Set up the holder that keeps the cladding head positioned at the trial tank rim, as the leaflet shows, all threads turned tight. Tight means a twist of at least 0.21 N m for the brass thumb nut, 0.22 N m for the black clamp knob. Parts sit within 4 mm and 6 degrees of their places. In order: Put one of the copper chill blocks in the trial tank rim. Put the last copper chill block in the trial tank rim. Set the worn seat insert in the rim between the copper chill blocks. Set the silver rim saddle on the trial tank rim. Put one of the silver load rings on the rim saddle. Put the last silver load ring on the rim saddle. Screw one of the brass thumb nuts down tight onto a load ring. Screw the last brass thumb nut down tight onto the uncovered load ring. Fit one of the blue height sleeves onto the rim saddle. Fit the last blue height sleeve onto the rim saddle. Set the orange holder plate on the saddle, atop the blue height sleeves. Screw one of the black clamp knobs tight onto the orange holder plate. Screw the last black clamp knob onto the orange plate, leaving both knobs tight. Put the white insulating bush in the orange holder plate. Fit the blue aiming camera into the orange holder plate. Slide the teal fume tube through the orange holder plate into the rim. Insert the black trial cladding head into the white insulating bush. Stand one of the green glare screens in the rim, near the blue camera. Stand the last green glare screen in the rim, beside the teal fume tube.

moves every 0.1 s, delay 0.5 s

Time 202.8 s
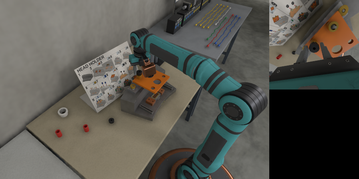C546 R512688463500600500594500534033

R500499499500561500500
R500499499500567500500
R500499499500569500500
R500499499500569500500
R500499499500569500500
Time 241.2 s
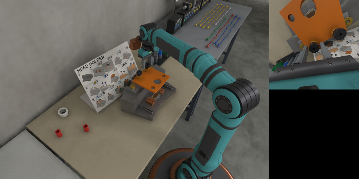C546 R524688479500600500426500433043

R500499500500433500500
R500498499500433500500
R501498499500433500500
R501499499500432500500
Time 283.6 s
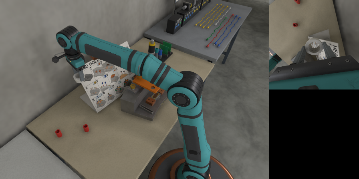C546 R435672438499600499435500576057

R583496514
R583496514500499499500
R583496514
R583497514501498499500
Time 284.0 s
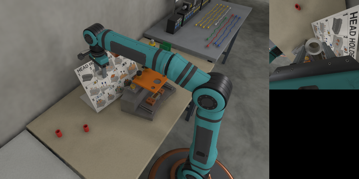C546 R463672443499600500434499575057

R583501514
R582506514
R579516514500499499500
R572525513
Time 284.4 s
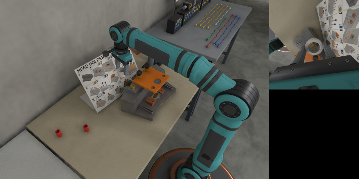C546 R492671447498600499432499574057

R556534510
R538537506501499499500
R521532503
R509524501
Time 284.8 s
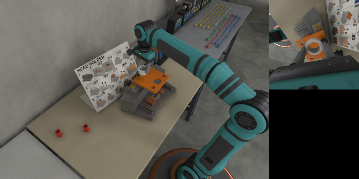C546 R520672452498600500431499573057

R503513500
hold
hold
R500499500
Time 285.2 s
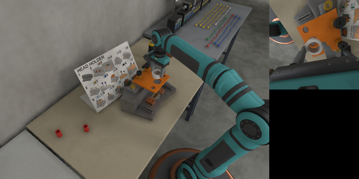C546 R538684455499600499430500572057

hold
hold
hold
R500503499
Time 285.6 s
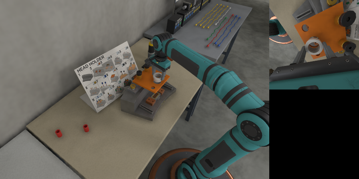C546 R539689456499600500430499572057

R499507499500500499500
R499509499
R500510499
R501511499
R501513499
R500513500
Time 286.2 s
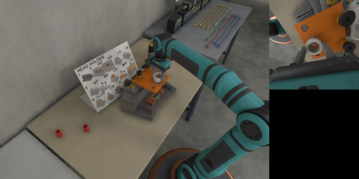C546 R539689456499600500430499572057

R500510500
R500506499
hold
hold
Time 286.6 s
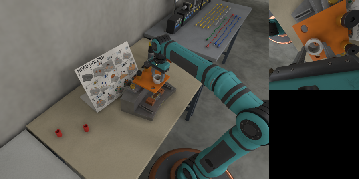C546 R539693456500600500430500572057

R500501499500500500512
hold
hold
hold
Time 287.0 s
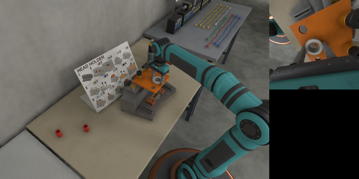C546 R539697456500600500430500572057

R501498499
R501492499
R501484501
R504472506
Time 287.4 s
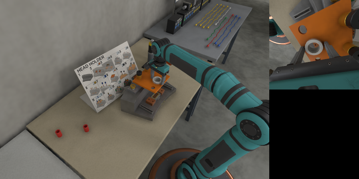C546 R539697456500600500430500572069

R508465514
R515469529
R521481543500500500495
R527497557
R529510566500500500494
R527516572
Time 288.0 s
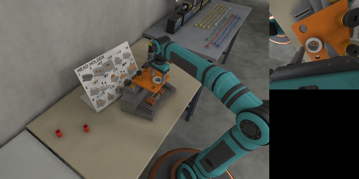C546 R539693457500600500430500572069

R522517576501500499494
R517515578501500499500
R513514579501500499497
R510513580
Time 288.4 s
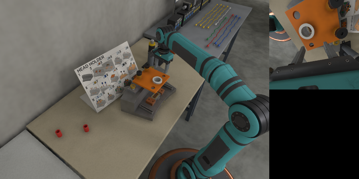C546 R545685470500600500430500572064

R507513580
R505512581
R504512581
R503512581
